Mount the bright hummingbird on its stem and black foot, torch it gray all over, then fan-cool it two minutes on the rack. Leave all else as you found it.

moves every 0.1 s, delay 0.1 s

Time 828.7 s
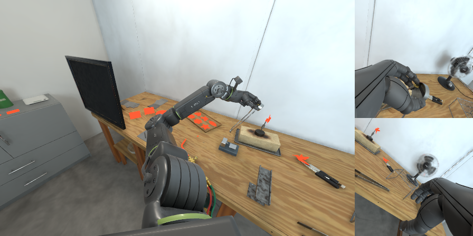C533 R619594200523594525564466569046t513510605i518568605m503569605r489569602l477571592e549579116 L585563366568547444436501423026t512481604i521442605m504444605r491464547l482465543e476582355 E583533

L553490459500524500500
L553490460500524500500
L554489460500524500500
L554489460500524499500e558444498
L555489459500523499500e566456493
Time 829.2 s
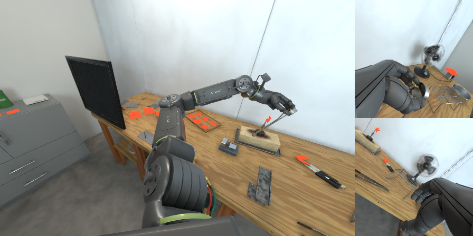C533 R619594200523594525564466569046t513510605i518568605m503569605r489569602l477571592e549579116 L605559350545548425414500448026t512481604i521442605m504444605r491464547l482465543e491561360 E583533

L551490461500521499500
L544492466500518499500
L531495474499514499500
L517496484
L507497492
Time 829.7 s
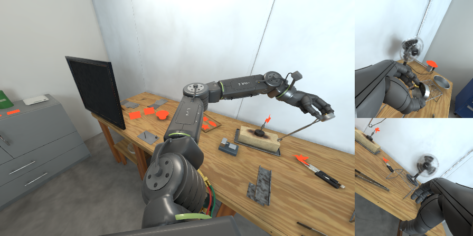C533 R619594200523594525564466569046t513510605i518568605m503569605r489569602l477571592e548579116 L621557338525548416404500472026t512481604i521442605m504444605r491464547l482465543e513549356 E583533

hold
hold
hold
hold
hold
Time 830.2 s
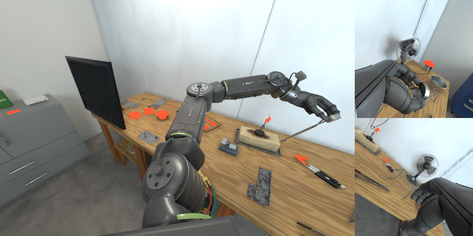C533 R619594200523594525564466569046t513510605i518568605m503569605r489569602l477571592e548579116 L622556336523547415404500474026t512481604i521442605m504444605r491464547l482465543e516548355 E583533

hold
L498499501501500500500
hold
hold
hold
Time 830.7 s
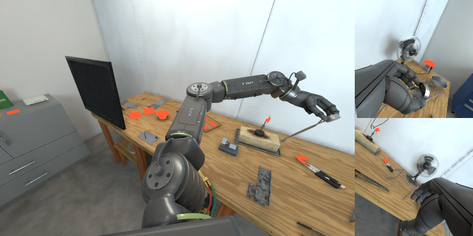C533 R619594200523594525564465569046t513510605i518568605m503569605r489569602l477571592e549579116 L622556337523547415404500474026t512481604i521442605m504444605r491464547l482465543e516548355 E583533

hold
L499499499 B502498500
B507494500
B515487501
B523479502
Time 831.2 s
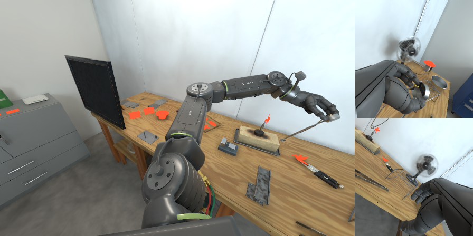C533 R619594200524594525564465569046t513510605i518568605m503569605r489569602l477571592e549579115 L623556337524547415404501474026t512481604i521442605m504444605r491464547l482465543e517548355 E583533

Lt504473491i497518494m501511496 B530471502
B537465502
B542461502
B547457503
B550454503
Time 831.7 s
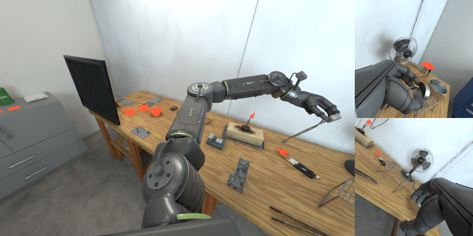C533 R619594200523594525564466569046t513510605i518568605m503569605r489569602l477571592e546579118 L623556337523548415404500474026t513482604i520442605m506444605r491464547l482465543e515548357 E583533

B552453503
B552452503
B551453503
B549455503
B546458503
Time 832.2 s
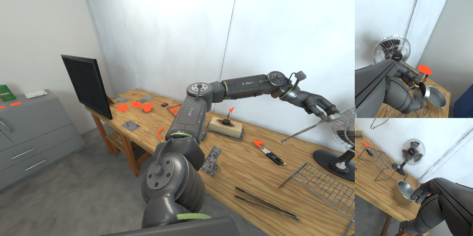C533 R618594200523594525564465569046t513510605i518568605m503569605r489569602l477571592e548579116 L622556337523548415404500474026t513482604i520442605m506444605r491464547l482465543e516548356 E583533

B541462503
B535467502
B529473501
B522480501
B514488501
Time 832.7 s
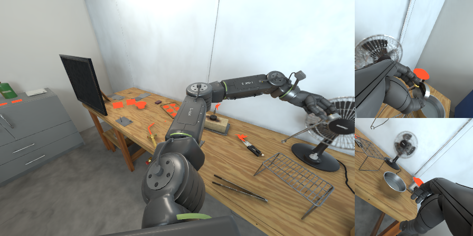C533 R618594200523594526564465569046t513510605i518568605m503569605r489569602l477571592e546579117 L622556337523548415404500474026t513482604i520442605m506444605r491464547l482465543e514548357 E583533

B506495501
B508498501
B518498502
B531497502
B542496503
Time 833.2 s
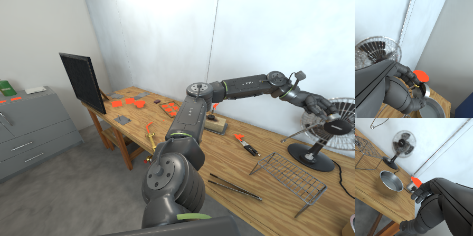C533 R620593200524594525564465569046t513510605i518568605m503569605r489569602l477571592e551579116 L623556337524547415404501474026t513482604i520442605m506444605r491464547l482465543e520548355 E583533

B549495503
B550495504
B546495504
B539496503
B529497502
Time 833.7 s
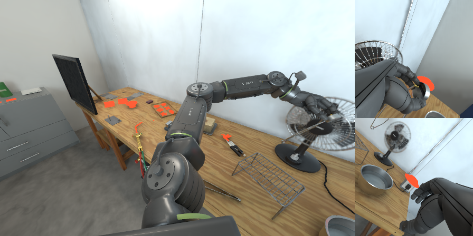C533 R618595200523594525564466569046t513510605i518568605m503569605r489569602l477571592e545579116 L622557337523548415404500474026t513482604i520442605m506444605r491464547l482465543e513548355 E583533

B516499501
B509501501
B514504500
B527507500
B538509500
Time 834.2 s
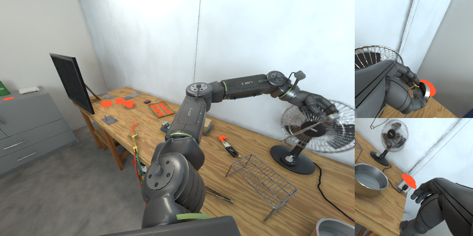C533 R619593200524594526564465568046t513510605i518568605m503569605r489569602l477571592e549579116 L622555337524547415404501474026t513482604i520442605m506444605r491464547l482465543e517548356 E583533

B540510500
B534508499
B521505499
hold
hold
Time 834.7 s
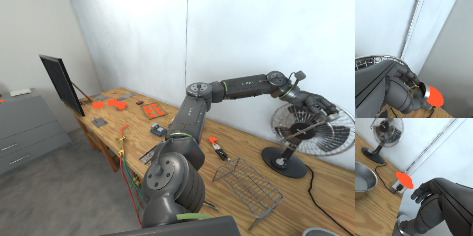C533 R617594200523594525564466569046t513510605i518568605m503569605r489569602l477571592e546579115 L621557337523547415404500474026t513482604i520442605m506444605r491464547l482465543e513548355 E583533

hold
hold
hold
hold
hold
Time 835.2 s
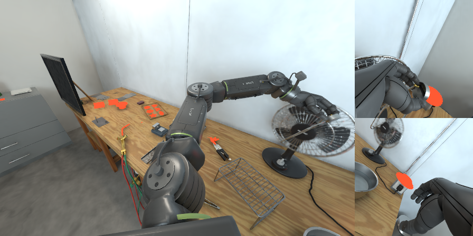C533 R619595200523594525564466569046t513510605i518568605m503569605r489569602l477571592e548579116 L623557337523548415404500474026t513482604i520442605m506444605r491464547l482465543e516548355 E583533

hold
hold
hold
hold
L496501507501496500500
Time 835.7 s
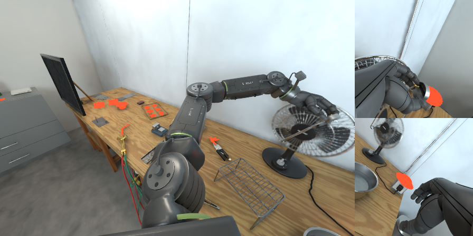C533 R619594200523594525564466569046t513510605i518568605m503569605r489569602l477571592e549579116 L622556337523548415404500474026t513482604i520442605m506444605r491464547l482465543e517548355 E583533

L491503515502492501500
L486507529503486502500
L482510538504482503500
L480513546504478504500
L478514548504477504500
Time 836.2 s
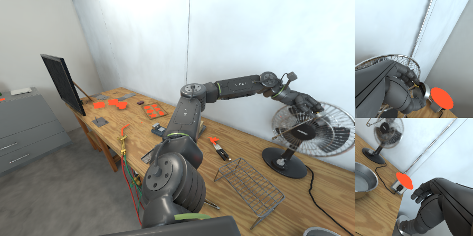C533 R619594200523594525564465569046t513510605i518568605m503569605r489569602l477571592e549579116 L619559346534551421408499460026t513482604i520442605m506444605r491464547l482465543e511550357 E583533

L478514549505476504500
L478514549505476504500
L479513549505476504500
L479514549505476504500
L479514549505476504500
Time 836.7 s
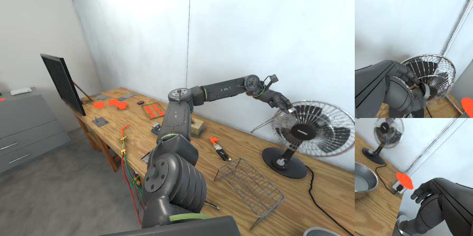C533 R619594200523594525564465569046t513510605i518568605m503569605r489569602l477571592e549579116 L612565365554557438425498433026t513482604i520442605m506444605r491464547l482465543e500555359 E583533

L479515550506476504500
L479517551506477504500
L480521553506480505500
L483527554506485506500
L485531554506490508500
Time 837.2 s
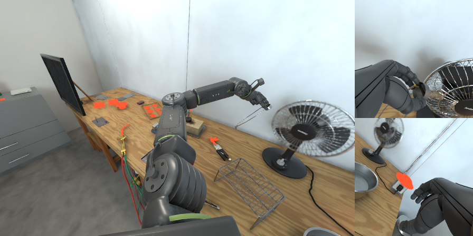C533 R619594200523594525564465569046t513510605i518568605m503569605r489569602l477571592e549579116 L605572386566564460448499414026t513482604i520442605m506444605r491464547l482465543e494559360 E583533

L487536553505494509500
L488538551505497509500
L489541548506499509500
L491545543507500510500
L496551528508502512500
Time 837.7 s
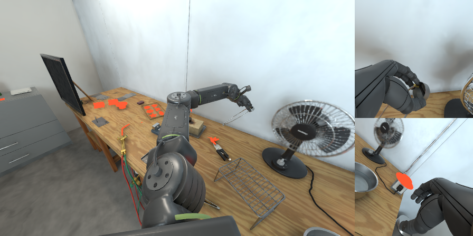C533 R619594200523594525564465569046t513510605i518568605m503569605r489569602l477571592e549579116 L600587406560573468454499411026t513482604i520442605m506444605r491464547l482465543e498558360 E583533

L502556513509504514500
L507560498509505516500
L510562490510505516500
L511563486510504517500
Re501501501 L512563486511503518500e536513491
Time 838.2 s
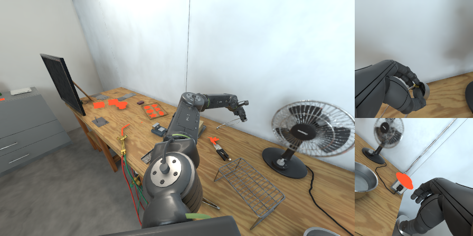C533 R619594200523594525564466569046t513510605i518568605m503569605r489569602l477571592e549579116 L601610410544586474449500414026t513482604i520442605m506444605r491464547l482465543e508559358 E583533

L513563487512502520500
L514562488513501521500
L513561489513501521500
L511558490513500521500
L508549492512500518500
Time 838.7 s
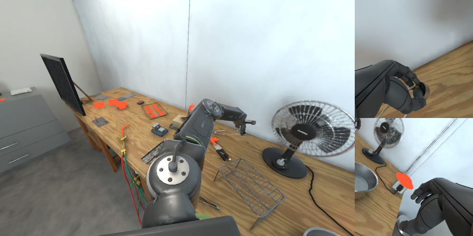C533 R619594200523594525564466569046t513510605i518568605m503569605r489569602l477571592e549579116 L606637406516598489447499415026t513482604i520442605m506444605r491464547l482465543e528566352 E583533

L506539493510500515500
L503527495507500510500
L502519497505500506500
L500512498503500504500
L500508498
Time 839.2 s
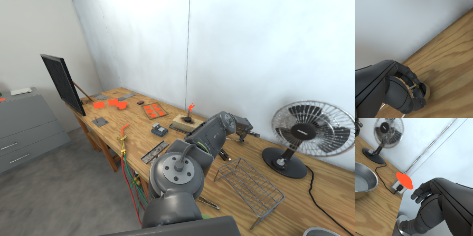C533 R619594200523594525564466569046t513510605i518568605m503569605r489569602l477571592e548579116 L607648405502600498447500415026t513482604i520442605m506445605r491464547l482465543e537574346 E583533

L499505498501500502500
L499503499
L499502499501500501500
hold
hold
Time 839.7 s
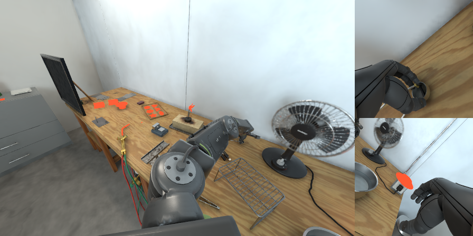C533 R619594200523594525564465569046t513510605i518568605m503569605r489569602l477571592e549579116 L607650405500600500447500415026t513482604i520442605m506445605r491464547l482465543e540577344 E583533

hold
L499500500
hold
hold
hold
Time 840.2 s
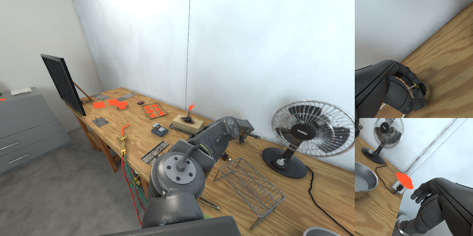C533 R619594200523594525564465569046t513510605i518568605m503569605r489569602l477571592e549579116 L608650406500600500447500415026t513482604i520442605m506445605r491464547l482465543e540577343 E583533

Lt501477493i497514496m500508497
Lt500490498i498506499m500504499
Lt500501500i501500500m500499500
Lt500501500i501499500
Lt500501500i500498500m500498500
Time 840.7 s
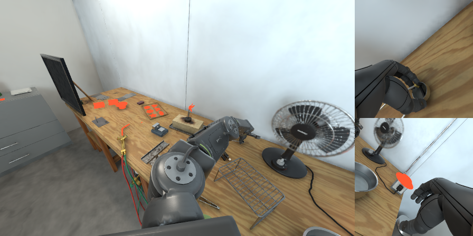C533 R619594200523594525564465569046t513510605i518568605m503569605r489569602l477571592e549579116 L607650406500600500447500415029t513484605i521441606m506444605r491464547l482465543e540577343 E583533

Lt500501500i500498500m500498500
Lt500503500i500496500m500495500
Lt500507500i500491500m500489500r500500503l501502502
Lt500509500i499489500m500487500r500502505l500501504
Lt500506500i499493500r500501503l500501503
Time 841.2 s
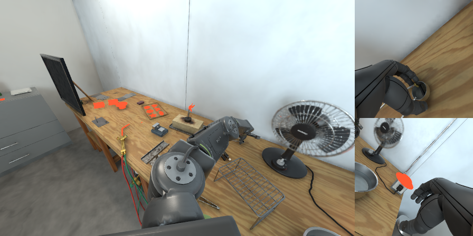C533 R619594200523594525564465569046t513510605i518568605m503569605r489569602l477571592e548579116 L607650405500600500447500415042t513489605i521434606m506435605r491464549l482467544e540577343 E583533

Lr500502503
Lr500502503l500500501
hold
Lr500500502l501500501
Ll501500501
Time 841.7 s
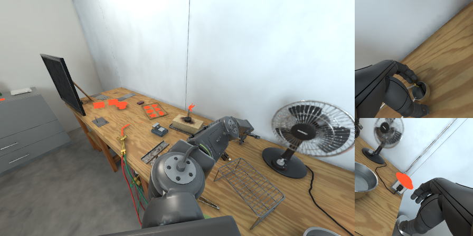C533 R619594200523594525564465569046t513510605i518568605m503569605r489569602l477571592e548579116 L607650405500600500447500415052t513493605i520429606m506428605r491467554l482467547e540577343 E583533

Lr500499501l500500501
Ll500500501
Ll500500501
Ll500500501
hold
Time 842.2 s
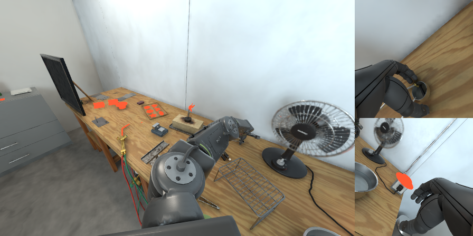C533 R619594200523594525564466569046t513510605i518568605m503569605r489569602l477571592e548579116 L607650405500600500447500415052t513493605i520429606m506428605r491466555l482467549e540577343 E583533

Ll501500501
L499498498
L498498497
hold
L498498498
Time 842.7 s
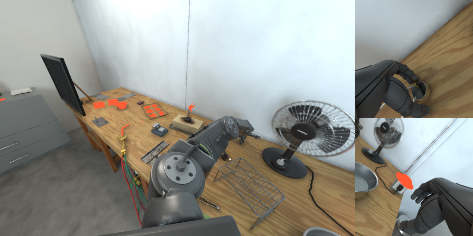C533 R619594200523594525564465569046t513510605i518568605m503569605r489569602l477571592e548579116 L607650405500600500447500415052t513493605i520429606m506428605r491466555l482467550e540577344 E583533

hold
hold
L499494499
L498488498
L497478498
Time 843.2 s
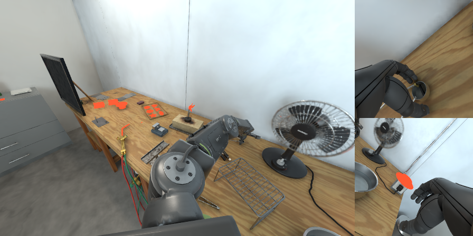C533 R619594200523594525564466569046t513510605i518568605m503569605r489569602l477571592e548579116 L607650405500600500447500415052t513493605i520429606m506428605r491466555l482467550e539576344 E583533

L496470496e483478516
L494461493
L492455489
L489449486e464471520
L487446482e461473519
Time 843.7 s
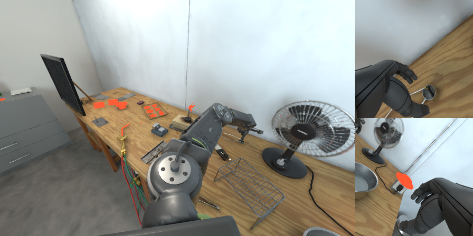C533 R619594200523594525564465569046t513510605i518568605m503569605r489569602l477571592e548579116 L606637403500600500447500415052t513493605i520429606m506428605r491466555l482467550e532567350 E583533

L485444480e461478517
L485444480
L486451482
L489461485
L492475490
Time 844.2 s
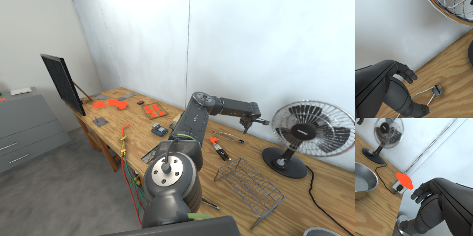C533 R619594200523594525564465569046t513510605i518568605m503569605r489569602l477571592e549579116 L601617397500600500447500415052t513493605i520429606m506428605r491466555l482467550e518558356 E583533

hold
hold
hold
hold
hold
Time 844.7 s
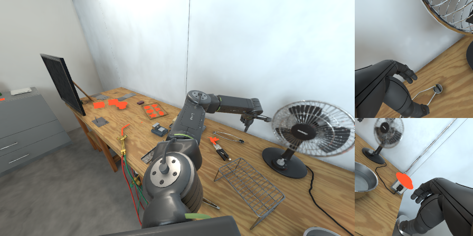C533 R619594200523594525564466569046t513510605i518568605m503569605r489569602l477571592e549579116 L600613395500600500447500415052t513493605i520429606m506428605r491466555l482467550e514556357 E583533

Le501507501
Le500511501
Re501501501 Le499516501
Re501502501 Le499518501
Re501502501 Le499519500
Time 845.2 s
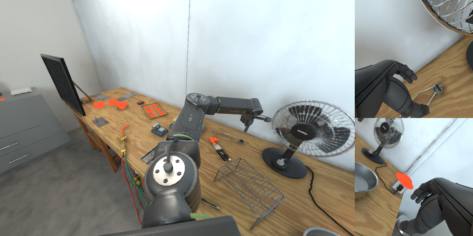C533 R619594200523594525564466569046t513510605i518568605m503569605r489569602l477571592e549579116 L600613395500600500447500415052t513493605i520429606m506428605r491466555l482467550e514559357 E583533

L499499499e500519499
Le501519499
Le502518499
Le501520498
Le503520498
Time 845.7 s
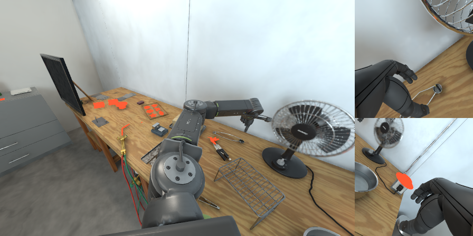C533 R619594200523594525564466569046t513510605i518568605m503569605r489569602l477571592e549579116 L600613395500600500447500415052t513493605i520429606m506428605r491466555l482467550e513567357 E583533

Le502521497
Le503523496
Le504525495
hold
L498500500e503516496
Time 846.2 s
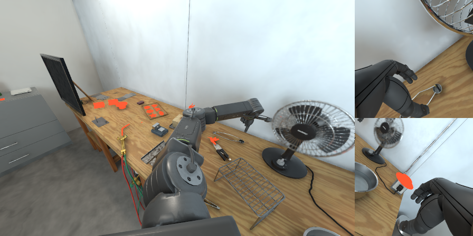C533 R619594200523594525564466569046t513510605i518568605m503569605r489569602l477571592e549579116 L600613395500600500447500415052t513493605i520429606m506428605r491466555l482467550e514574356 E583533

Le502508498
hold
hold
hold
L499498496499499497500t500503500i500496500m499497500
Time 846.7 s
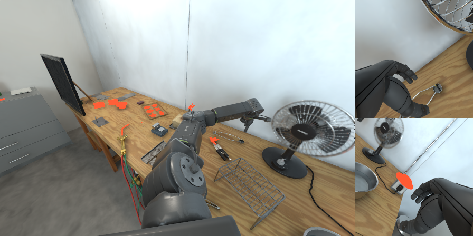C533 R619594200523594525564466569046t513510605i518568605m503569605r489569602l477571592e549579116 L600613395500600500447500415052t513493605i520429606m506428605r491466555l482467550e514577356 E583533

L498498491497497493500t500508500i500491500m499491500
L498497485495494488500t500512500i500489500m500488500
L497497479494492483500i500491500
L497497475493491481500
L496497473492490479500
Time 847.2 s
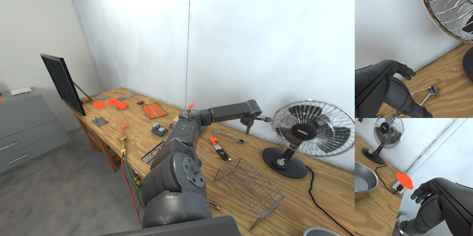C533 R619594200523594525564466569046t513510605i518568605m503569605r489569602l477571592e549579116 L600612390512599496453502412077t513505605i520416606m505416605r491466555l482467550e510576357 E583533

L497497473491490479500
L496497473491490479500
L497497473491490479500
L497498472491490479500
L497498472491490479500
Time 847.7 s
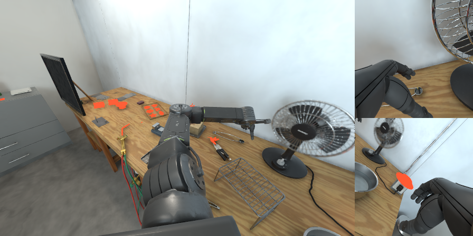C533 R619594200523594525564466569046t513510605i518568605m503569605r489569602l477571592e549579116 L600611380540591490466505406078t513506605i520415606m506416605r491466555l482467550e499571359 E583533

L496499472491490479500
L496499472492490479500
L497499472492491479500
L497498476493492482500
L498499480494494485500
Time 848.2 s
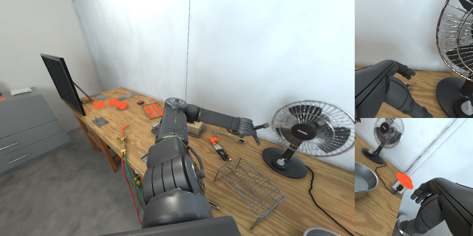C533 R619594200523594525564466569046t513510605i518568605m503569605r489569602l477571592e549579116 L600610370565575489480503402078t513506605i520415606m506416605r491466555l482467550e493565360 E583533

L498499487495496490500
hold
L499499497
hold
hold
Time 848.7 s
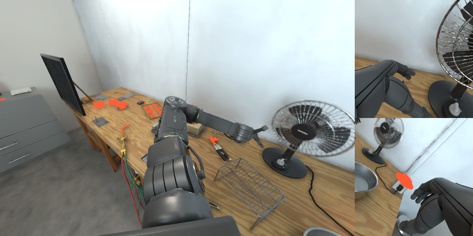C533 R619594200523594525564465569046t513510605i518568605m503569605r489569602l477571592e549579116 L600610366573567488484499401078t513506605i520415606m506416605r491466555l482467550e492563360 E583533

hold
hold
hold
hold
hold
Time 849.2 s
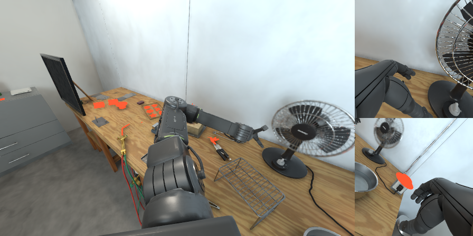C533 R619594200523594525564465569046t513510605i518568605m503569605r489569602l477571592e549579116 L600610366573567488484499401078t513506605i520415606m506416605r491466555l482467550e492563360 E583533

B500500503
B500500514
B500500529
L499500501 B501500544
L499500501 B501499556
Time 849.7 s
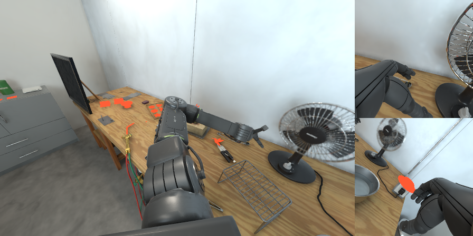C533 R619594200523594525564465569046t513510605i518568605m503569605r489569602l477571592e549579116 L600610366573567488484500401078t513506605i520415606m506416605r491466555l482467550e492563360 E583533

B501499566
B501499573
B501500576
B501500576
B501500572
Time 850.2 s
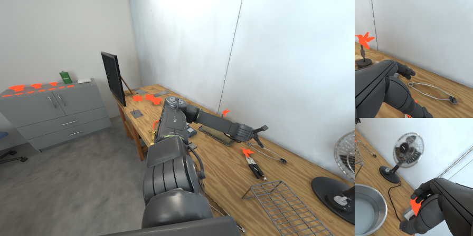C533 R619594200523594525564466569046t513510605i518568605m503569605r489569602l477571592e546579114 L600610366573567488484499401078t513506605i520415606m506416605r491466555l482467550e496563360 E583533

B501499565
B500499555
B500500543
B500500529
B501500513
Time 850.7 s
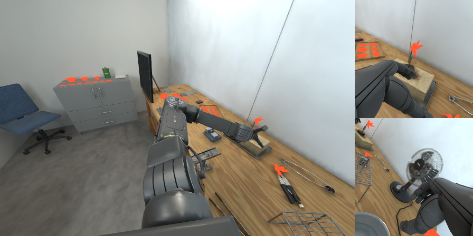C533 R619594200523594525564466569046t513510605i518568605m503569605r489569602l477571592e548579115 L600610366573567488484499401078t513506605i520415606m506416605r491466555l482467550e494563360 E583533

hold
hold
hold
hold
hold
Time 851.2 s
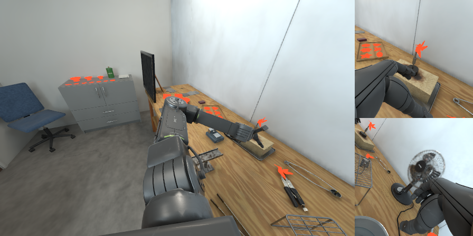C533 R619594200523594525564465569046t513510605i518568605m503569605r489569602l477571592e549579116 L600610366573567488484499401078t513506605i520415606m506416605r491466555l482467550e492564360 E583533

hold
hold
E494500
E476502
E446505
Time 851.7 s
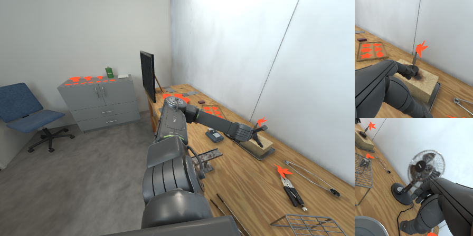C533 R619594201523594526563466569046t513510605i518568605m503569605r489569602l477571592e550579116 L599610367573567489485499401078t513506605i520415606m506416605r491466555l482467550e491564360 E583533

E412508
E381510
E358512
E347513
E347513
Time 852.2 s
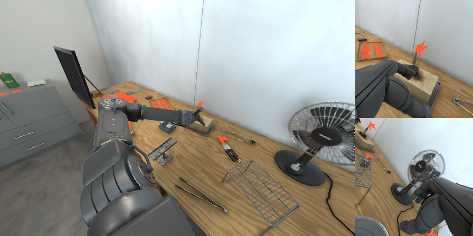C536 R617593266507594534520466592046t513510605i518568605m503569605r489569602l477571592e600579158 L517609400569567527537499407078t513506605i520415606m506416605r491466555l482467550e427563340 E553536

E359512
E382510
E415508
E451505
hold
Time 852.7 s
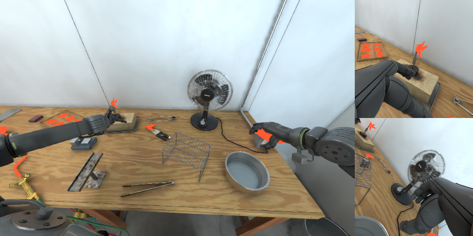C539 R571592332485594531461465585046t513510605i518568605m503569605r489569602l477571592e622577235 L410608378539567563585499448078t513506605i520415606m506416605r491466555l482467550e375562276 E515539

hold
hold
hold
hold
hold
